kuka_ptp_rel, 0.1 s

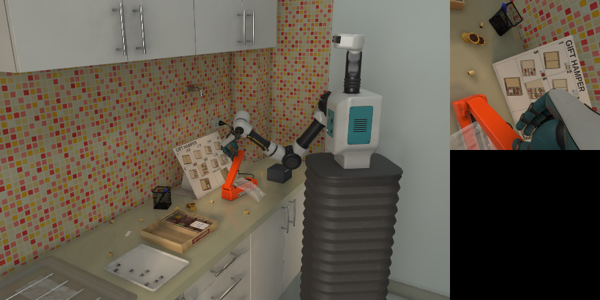R joints 25 15 105 -9 -108 -2, 455 -388 237, -30 -30 -91, 94 -27 -22, 11, tips 15 30 125, 21 56 126, 4 56 125, -12 57 122, -28 107 100. Torso joints 438. Base. Camera 579 1553 860, -4 -96 -29, -100 5 -2

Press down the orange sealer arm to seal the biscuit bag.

GRIP(5.7)
SET_thumb({thumb_x 0.0, thumb_y 1.8, thumb_z 0.0})
